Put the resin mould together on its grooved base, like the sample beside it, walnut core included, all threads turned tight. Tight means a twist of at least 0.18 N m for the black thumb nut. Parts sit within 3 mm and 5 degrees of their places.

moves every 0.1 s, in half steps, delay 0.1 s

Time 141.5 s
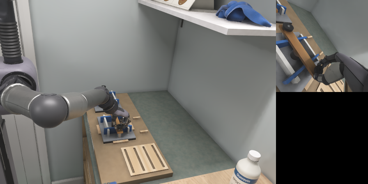C526 R493643450499600500597501523020t511522605i521555605m506555605r492536547e453574378

R500500500500656498500
R500500500498656498500
R498500500498656498500t503516496i498492498
R498500502498656498500e542520601
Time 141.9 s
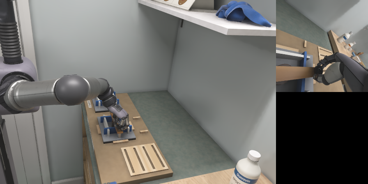C526 R493643450499600501580501440020t511520605i520553605m506554605r492536547e462570398

R498500502498658500500
R496502502498658500500
R496502502498656500500e520540546
R496502502500656500500t505516496
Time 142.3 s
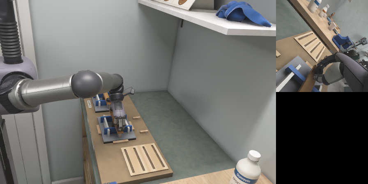C526 R493643450500600500503500400020t511521605i520554605m506554605r492536547e467575409

R496500502500656502500
R498500502500656502500
R498502502500656502500
R498500502500658500500
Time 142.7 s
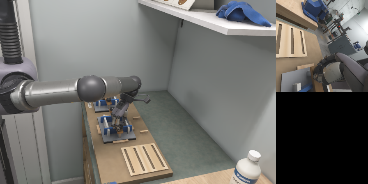C526 R493643450500600500425500434020t512521605i520554606m506554605r492536547e469580409

R498500502500658500500
R500500502502658500500
R500500500502658502500
R500500500502658502500
